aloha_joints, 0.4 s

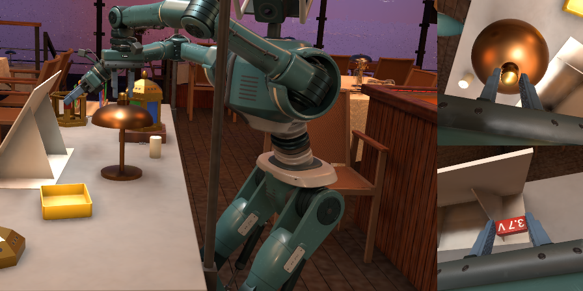R joints 119 82 -122 115 -128 55 60, 524 -427 176, 72 -17 -67, -23 -97 0, 51. L joints 121 -15 -108 62 -51 85 158, 421 -141 242, -2 1 -100, 100 -3 -2, 32. Torso joints 345. Base. Camera 816 1340 485, -42 -88 -24, -91 41 6
[2.116, -0.254, -1.878, 1.083, -0.883, 1.484, 2.757, 0.29, 2.075, 1.424, -2.134, 2.005, -2.236, 0.954, 1.048, 0.46, 0.345, 0.000, 0.000, 0.000]

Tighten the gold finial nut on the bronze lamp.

[2.109, -0.250, -1.870, 1.084, -0.894, 1.485, 2.703, 0.00, 2.075, 1.423, -2.134, 2.005, -2.236, 0.954, 1.048, 0.37, 0.345, 0.000, 0.000, 0.000]
